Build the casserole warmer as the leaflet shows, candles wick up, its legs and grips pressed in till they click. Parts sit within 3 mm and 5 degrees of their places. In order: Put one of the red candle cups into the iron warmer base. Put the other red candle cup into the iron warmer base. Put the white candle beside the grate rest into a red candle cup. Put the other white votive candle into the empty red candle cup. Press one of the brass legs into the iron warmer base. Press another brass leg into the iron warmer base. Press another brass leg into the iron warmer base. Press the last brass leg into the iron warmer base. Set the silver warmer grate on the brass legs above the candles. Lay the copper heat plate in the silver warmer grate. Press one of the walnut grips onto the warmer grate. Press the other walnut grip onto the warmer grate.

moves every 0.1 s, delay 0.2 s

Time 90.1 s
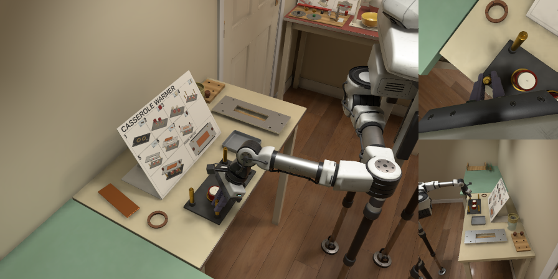C541 R499740435457589485466499594015e611687419

R500504500
R500499500
R501497500
hold
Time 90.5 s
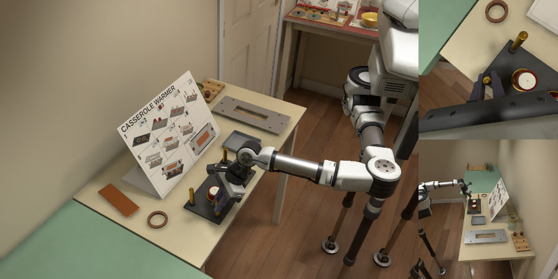C541 R499740435458589485466500594015e611686419

hold
R500499500500500500500
hold
hold
hold
R500500500
hold
hold
hold
R500500500500500500533
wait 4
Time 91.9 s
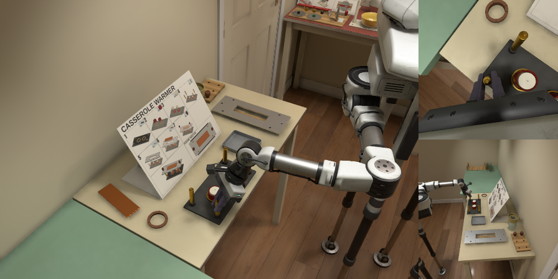C541 R499740435458589485466500594019e611686419

hold
hold
hold
R500498500
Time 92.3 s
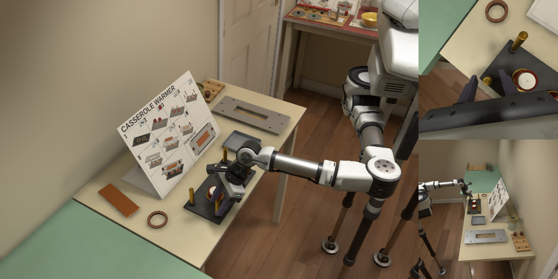C541 R499740435458589485466500594048e611686419

R501488500
R502476504
R504466516500501500500
R507464530500503500500
R511472545500507499500
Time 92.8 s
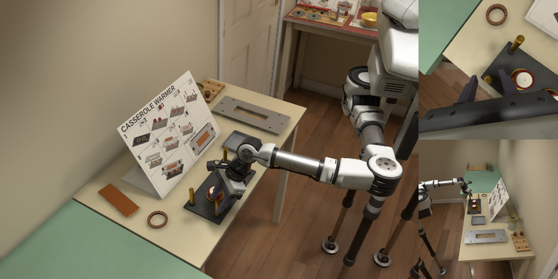C541 R500733436458589485466500594048e611681419

R513483556501510499500
R514492561501512499500
R515498562500513498500
R516502563500514498500
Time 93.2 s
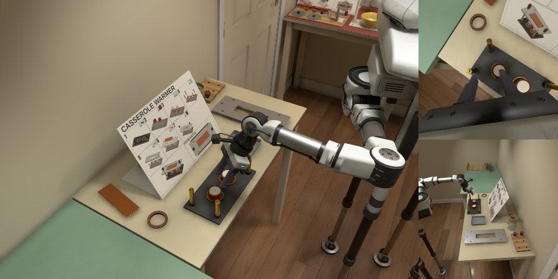C541 R505722460456590491479499598048e609676420

R515505563501514499500
R515506561501514499500
R516507561500513499500
R516509561500513498500
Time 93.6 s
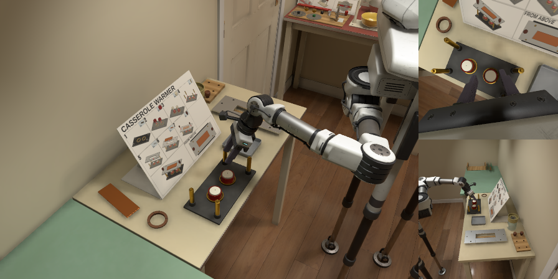C541 R511723487457590500499500600048e600675422

R516510561500513498500
R516511560500514499500
R516512560500514499500
R516513560501513499500
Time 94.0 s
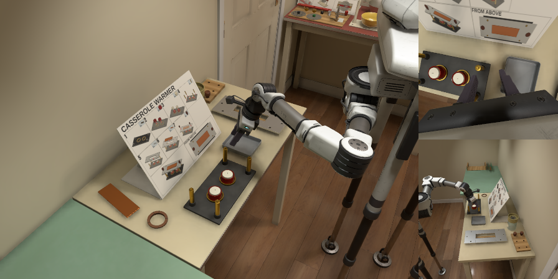C541 R518727513460591508519500598048e584674429

R517514560500513499500
R517515559500514499500
R517516558500513499500
R517517557500511499500
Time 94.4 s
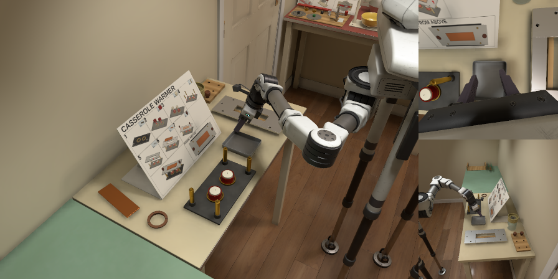C541 R524732535463592514536500593048e566675442

R517517553500510499500
R515516542
R512513530500503500500
R507508516
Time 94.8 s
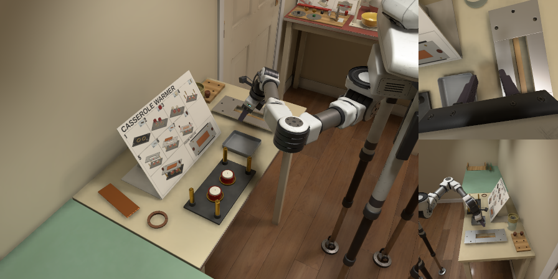C541 R531740559467592519550500587048e550678459

R502503506
hold
R500500500
hold
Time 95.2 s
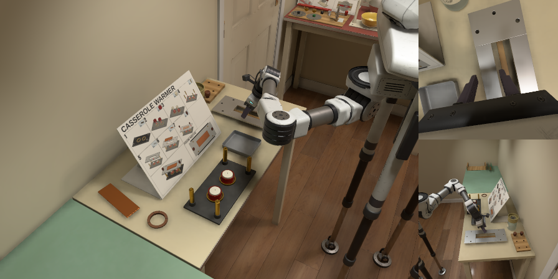C541 R533743565467592520551500586048e547679464

hold
R500507500
R500514500
R500516500
R500515500
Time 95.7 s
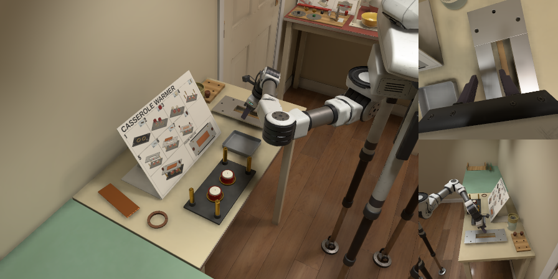C541 R533746565467592520551500586048e547680464

R500512500
R500510500
hold
R500502500
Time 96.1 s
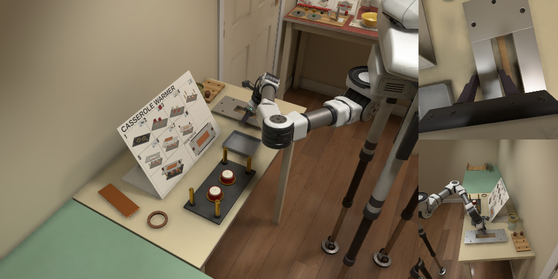C541 R533751565467592520551500586048e547683464

hold
hold
R500500500501499500460
R500500500501499500460
R500500500500500500460
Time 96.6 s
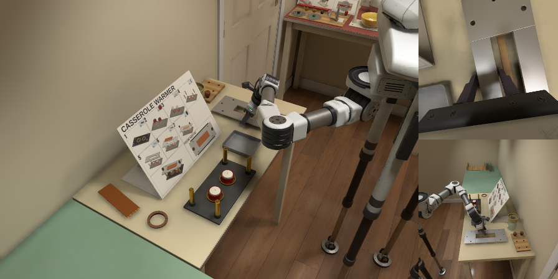C541 R533752565467592520551500586048e547684464

hold
R500500500500500500490
R500500500500500500490
R500498500499500500490
R500490500
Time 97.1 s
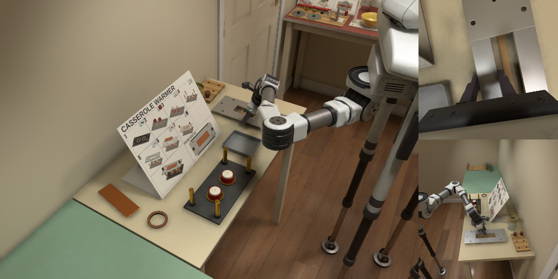C541 R533752565467592520551499586041e547684464

R501479500500501500500
R501463499
R500451496501499500500
R499446493501495500500
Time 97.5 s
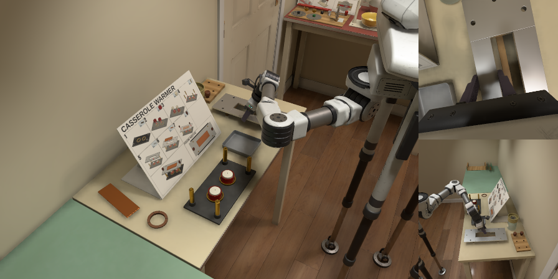C541 R533744565467592519552500586041e547679464

R498446489501490500500
R497449484501486500500
R496453480501483501500
R495457474501482501500
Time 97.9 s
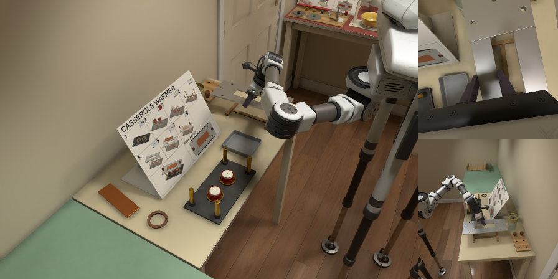C541 R533722560465593515540500592041e551667461

R494461469501481500500
R493466463501481500500
R492471459501481500500
R492478456501481500500e524496475
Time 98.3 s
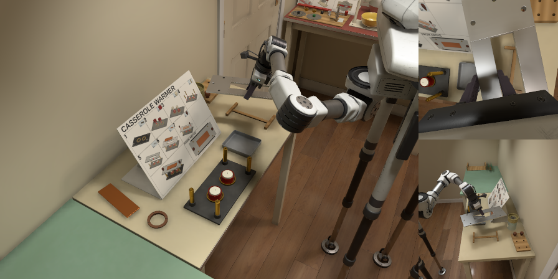C541 R530706547462592505514500599041e559658455

R492483454501481500500
R491489452500481501500
R491493451500481501500
R491498451501482501500
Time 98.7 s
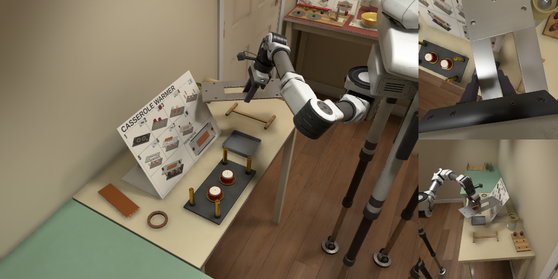C541 R527699525462592492482501598041e570656444

R491501451501482500500
R491505452501481500500
R492507453501481501500
R492511453500482501500
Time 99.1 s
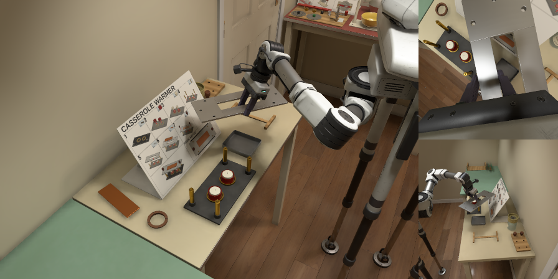C541 R523700506466593484459500591041e582658435

R492513454500482500500
R492516455501482500500e518513487
R492518457501482501500
R492521458501482501500
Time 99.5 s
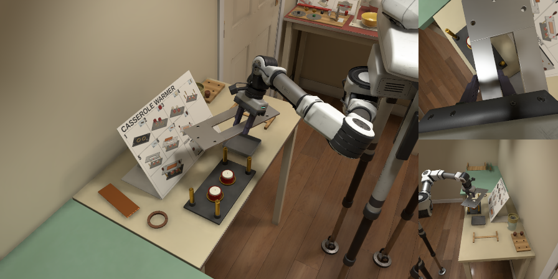C541 R520706486472593475436501577041e590662429

R492523460500482501500
R491527462500484501500
R491530466500488501500
R492528474501493501500
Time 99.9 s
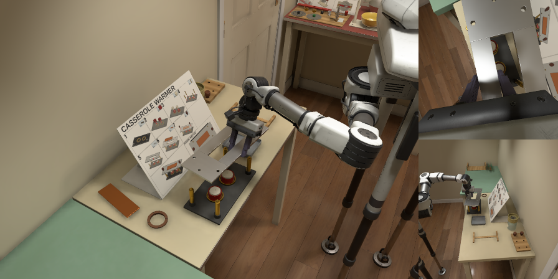C541 R517718469479592468418501557041e595667426

R494521484501497502500
R496511493
R498504498500500501500
hold
